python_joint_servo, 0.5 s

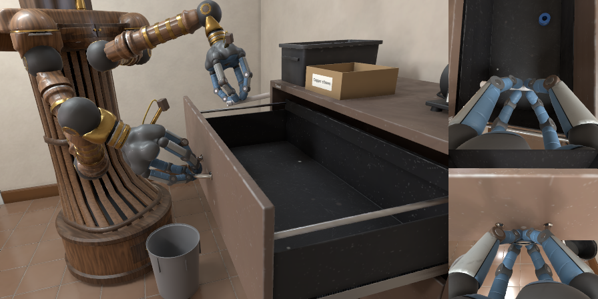R joints 16 40 14 93 44 -105 84, 834 -366 814, 58 57 -57, 21 -79 -58, 2, tips 0 -12 178, 8 -1 178, 2 9 178, -7 -1 178. L joints -65 90 73 90 -68 -86 67, 811 -78 937, 45 -20 -87, -5 -98 20, 16, tips 0 16 178, 15 1 178, -1 -20 177, -21 0 176. Torso joints 77. Camera 1248 -900 1130, -48 80 -37, 86 50 -4
right.servo_j([0.277, 0.703, 0.253, 1.615, 0.774, -1.841, 1.470])
right.gripper.move(0.002)
right.move_thumb(0.000, -0.012, 0.178)
right.move_index(0.008, -0.001, 0.178)
right.move_middle(0.002, 0.009, 0.178)
right.move_ring(-0.007, -0.001, 0.178)
left.servo_j([-1.142, 1.574, 1.280, 1.579, -1.191, -1.505, 1.177])
left.gripper.move(0.016)
left.move_thumb(0.000, 0.016, 0.178)
left.move_index(0.015, 0.001, 0.178)
left.move_middle(-0.001, -0.020, 0.177)
left.move_ring(-0.021, 0.000, 0.176)
torso.move(0.077)

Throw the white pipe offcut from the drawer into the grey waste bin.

right.servo_j([0.278, 0.704, 0.253, 1.616, 0.775, -1.842, 1.470])
right.gripper.move(0.000)
right.move_thumb(0.000, 0.012, 0.161)
right.move_index(-0.027, 0.000, 0.149)
right.move_middle(0.000, -0.027, 0.150)
right.move_ring(0.030, 0.000, 0.148)
left.servo_j([-1.151, 1.581, 1.263, 1.617, -1.190, -1.521, 1.151])
left.gripper.move(0.002)
left.move_thumb(-0.001, 0.015, 0.177)
left.move_index(0.014, -0.002, 0.177)
left.move_middle(0.002, -0.016, 0.175)
left.move_ring(-0.018, 0.003, 0.174)
